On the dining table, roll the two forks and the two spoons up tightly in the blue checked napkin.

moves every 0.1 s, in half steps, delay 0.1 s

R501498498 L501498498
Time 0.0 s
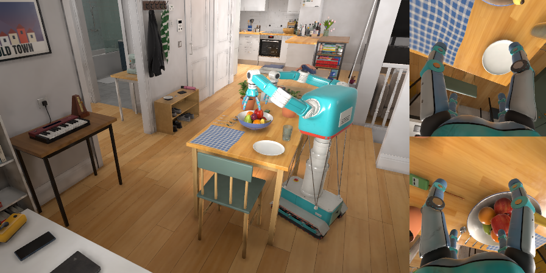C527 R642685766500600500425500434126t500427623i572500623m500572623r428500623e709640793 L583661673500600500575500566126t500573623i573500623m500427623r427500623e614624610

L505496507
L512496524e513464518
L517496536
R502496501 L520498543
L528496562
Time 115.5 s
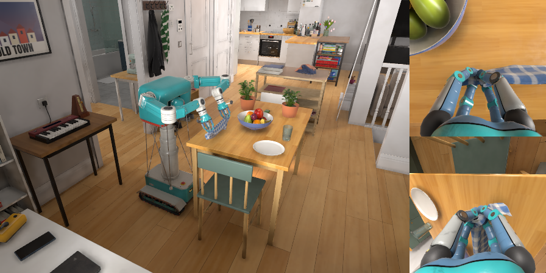C527 R513706670537591479479530593003t500496624i508500626m500512625r488500626e447656626 L547706730537590479521470407001t500507625i511500626m500493628r490500625e549652811

hold
hold
hold
hold
hold
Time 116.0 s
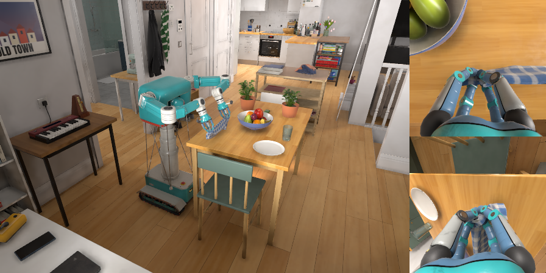C527 R513706670537591479479530593003t500496624i508500626m500512625r488500626e447656626 L547706730537591479521470407001t500507625i511500626m500493628r490500625e549652811

hold
hold
hold
hold
hold
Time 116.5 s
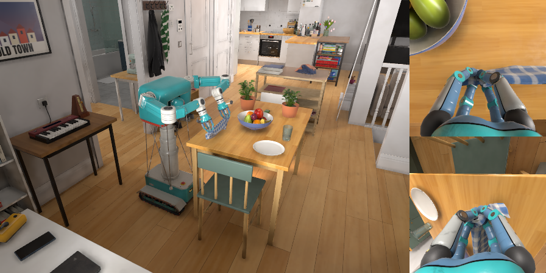C527 R513706670537591479479530593003t500496624i508500626m500512625r488500626e447656626 L547706730537591479521470407001t500507625i511500626m500493628r490500625e549652811

hold
hold
hold
R492512502 L493512505
R487528507 L486528509
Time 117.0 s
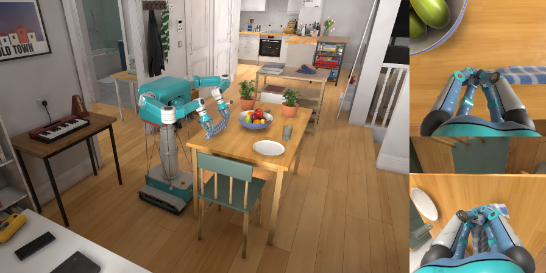C527 R513706670537591479479530593003t500496624i508500626m500512625r488500626e447656626 L547706730537590479521470407001t500507625i511500626m500493628r490500625e549652811

R481532510 L483534511
R477530513 L479530514
R475528514 L475528514
R472526514 L472526514
R469526515 L471526516
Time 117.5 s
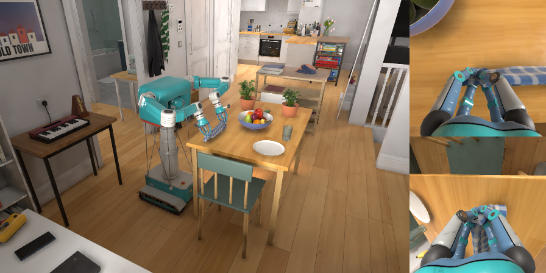C527 R507716674537591479479530593003t500496624i508500626m500512625r489500626e446662625 L541716734537590479521470407001t500507625i511500626m500493628r490500625e549659812

R471524516 L470524518
R471524516 L470522518
R468524517 L470524518
R471524516 L471524516
R472524514e502514505 L473524517
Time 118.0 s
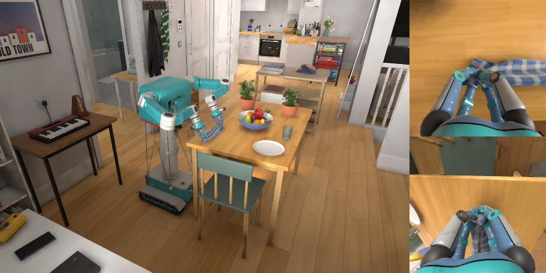C527 R500723678537591480479530593003t500496624i508500626m500512625r489500626e446666625 L534723738537590479521470407001t500507625i511500626m500493628r490500625e548663813

R477522513 L479522514
R485518508501500503500 L484520509504500502500
R495512502506500514500 L494510503510500512500e502496496
R504502497512500524500 L505502498515500524500e504480497
R506496497516500529500 L509496496516500529500
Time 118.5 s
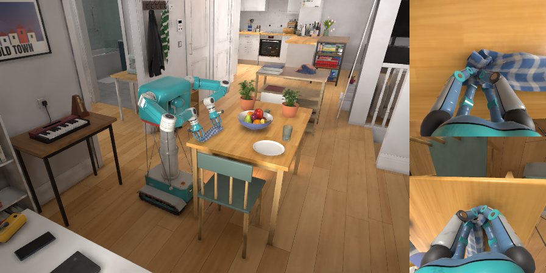C527 R496728680528595484476523594003t500496624i508500626m500512625r489500626e446668626 L531728740529595485523478405001t500507625i511500626m500493628r490500625e548665812

R507496495518500530500 L507496495515500531500
R509496496518500530500 L507496495515500531500
R509496496516500529500 L509496496515500531500
R507496495516500529500 L509496496516500529500
R507496495516500529500 L507496495516500529500
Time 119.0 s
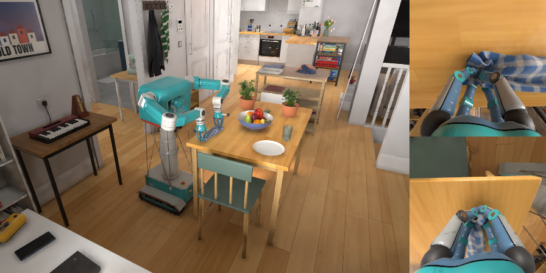C527 R498728679500600500473500596003t500496624i507500626m500512625r489500626e448668627 L532728739501600500527500404001t500507625i511500626m500493628r490500625e548663809

R507498495516500529500 L506498497516500529500
R509498496516500529500 L508498498516500529500
R507498495516500529500 L509498496516500529500
R506498497517500532500 L507498495517500532500
R506498497515500531500 L507498495517500532500
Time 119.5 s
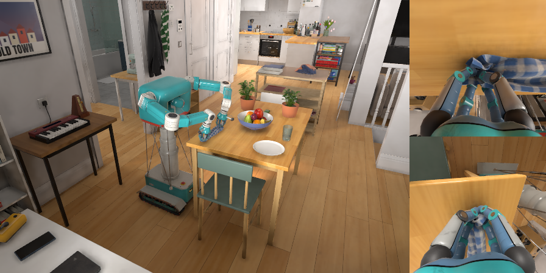C527 R499728678475596514476480595003t500496624i507500625m500512625r489500626e451669631 L534728738476596514524520405001t500507624i511500626m500493628r490500625e548665804

R509498496516500529500 L508498498516500529500
R509498496516500529500 L508498498516500529500
R507498495516500529500 L507500495516500529500
R507500495516500529500e533500540 L507500495516500529500
R506500497515500526500e534494543 L506500497515500526500e485508451
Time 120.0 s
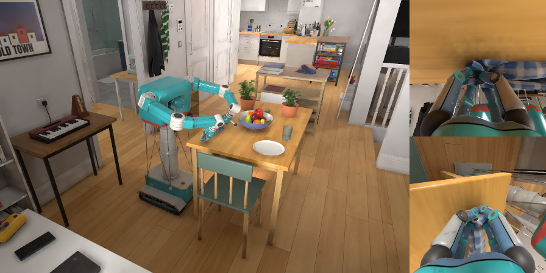C527 R501728677450582528485459590003t500496624i507500625m500512625r489500626e459673639 L536728737450582528516541410001t500507624i511500626m500493628r490500625e546670793

R504498497509500516500 L503498499509500516500
R500496500
hold
hold
hold
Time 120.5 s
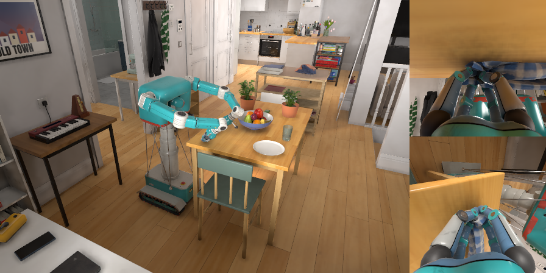C527 R502728676442574533489452587003t500496624i507500625m500512625r489500626e464672645 L536728737442574533511547413001t500507624i511500626m500493628r490500625e544671786

hold
hold
hold
hold
hold
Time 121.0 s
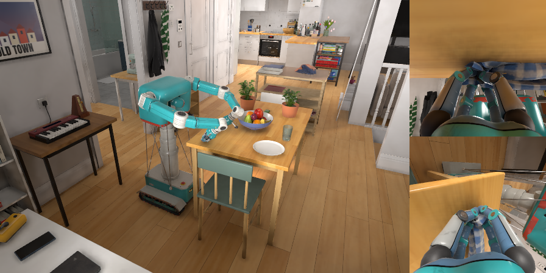C527 R502728676442574533489453587003t500496624i507500625m500512625r489500626e463672645 L536728737442574533511547413001t500507624i511500626m500493628r490500625e544671786

hold
hold
hold
hold
Rt500510494i484500490m500485492r519500490 Lt500489494i482500490m500520489r515500491
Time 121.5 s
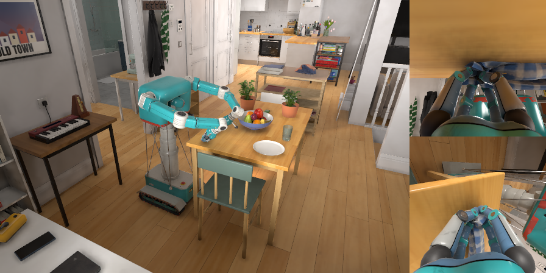C527 R502728676442574533489453587003t500496624i507500625m500512625r489500626e463672645 L536728737442574533511547413001t500507624i511500626m500493628r490500625e544671786

Rt500498497i497500494m500495495r506500494 Lt500500497i494500494m500506494r504500495
Rt500484499i513500497m500509498r491500497 Lt500514499i509500497m500488496r490500498
Rt500481500i519500498m500514499r485500498 Lt500516499i515500498m500482496r484500499
Rt500482500i520500500m500516500r483500499 Lt500520500i517500499m500478496r482500500
Rt500488500i513500501m500511501r489500500 Lt500511500i512500500m500485498r488500500
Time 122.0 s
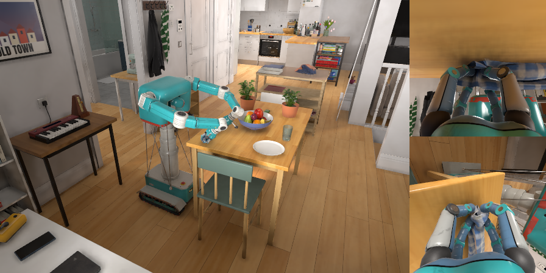C527 R502728676442574533489453587025t500481623i519500622m500520623r481500623e463672645 L536728737442574533511547413022t500519623i519500623m500484624r481500623e544671786

Rt500494500i505500500m500505500 Lt500505500i505500500m500493499r495500500
Ri501500500m500501500r499500500
R501490498 L503490499m500500501
R507476495e508476502 L509476496e503476490
R511462492497500494500e504458493 L510462494497502494500e507458499
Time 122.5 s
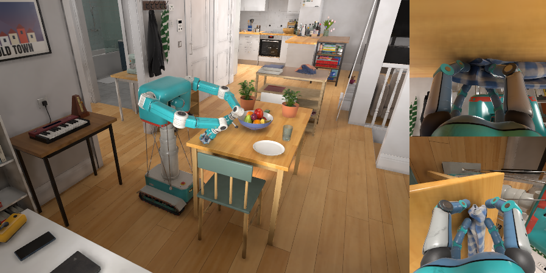C527 R503726676442574533489453587041t500473623i527500623m500527623r473500623e464670645 L537726736442574533511548413040t500527623i527500623m500473623r473500623e544669785

R506454494489500483500 L508452498490500481500
R496448498485500474500 L503448504485500474500
R489444499484500471500 L496444512484500471500
R480442499486500472500 L491442518486500472500
R472440497486500472500 L488438523485500474500
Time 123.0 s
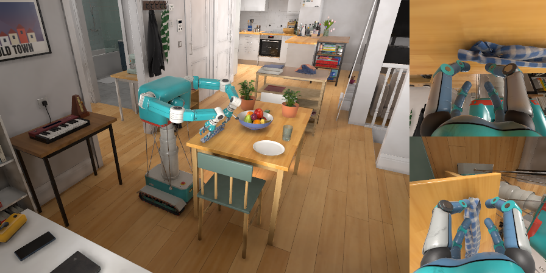C527 R503715674458587524481466592041t500473623i527500623m500527623r473500623e459660637 L539714737458588524519534408040t500527623i527500623m500473623r473500623e547658794

R465436497484500471500e455442458 L484436530483500473500
R457432495484500471500 L481434540484500471500
R449432493483500473500 L481432549484500471500
R441434487485500474500 L480432555486500472500
R436432484485500474500 L480430564486500472500
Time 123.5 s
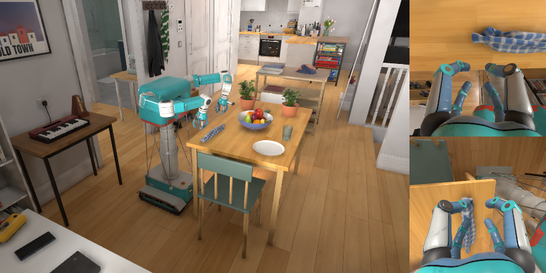C527 R493698672483598509475487596041t500473623i527500623m500527623r473500623e446645625 L535698747483598509525513404040t500527623i527500623m500473623r473500623e548644813

R430434483486500475500 L479434570486500475500
R442448485488500480500 L482450559490500481500
R468472492 L491474529494500490500
hold
L501498498502500501500
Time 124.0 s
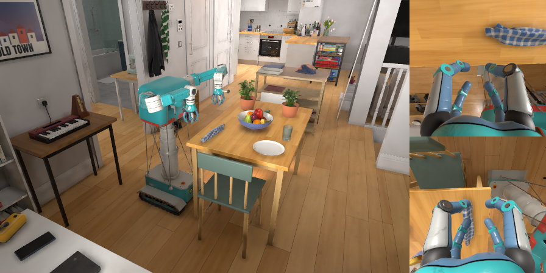C527 R480686669500600500474500596041t500473623i527500623m500527623r473500623e429635618 L532686759501600499527499404040t500527623i527500623m500473623r473500623e542634832

hold
R497498501
L499498502
hold
R500498500
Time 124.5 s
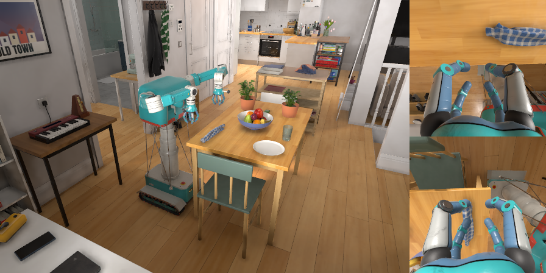C527 R480686668499600500474500596041t500473623i527500623m500527623r473500623e429635618 L532686759500600500527500404040t500527623i527500623m500473623r473500623e542634831

hold
hold
hold
hold
hold
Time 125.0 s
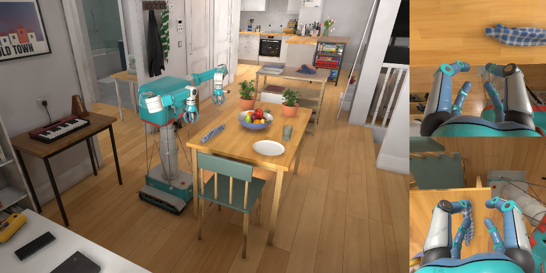C527 R480686668499600500474500596041t500473623i527500623m500527623r473500623e429635618 L532686759500600500527500404040t500527623i527500623m500473623r473500623e542634831

hold
hold
hold
hold
hold
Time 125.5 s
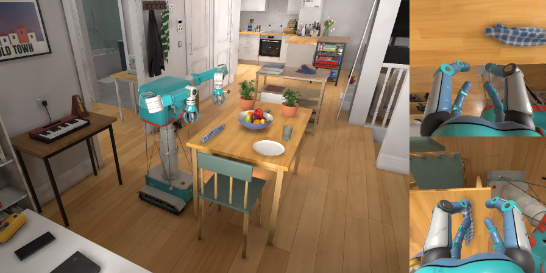C527 R480686668499600500474500596041t500473623i527500623m500527623r473500623e429635618 L532686759500600500527500404040t500527623i527500623m500473623r473500623e542634831

hold
hold
hold
hold
hold
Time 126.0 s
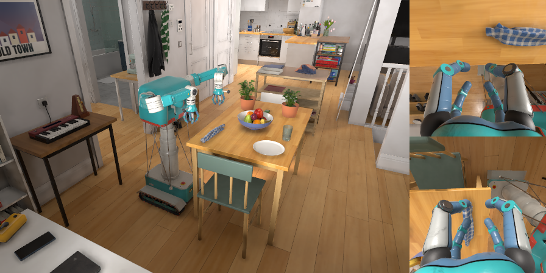C527 R480686668499600500474500596041t500473623i527500623m500527623r473500623e429635618 L532686759500600500527500404040t500527623i527500623m500473623r473500623e542634831

done
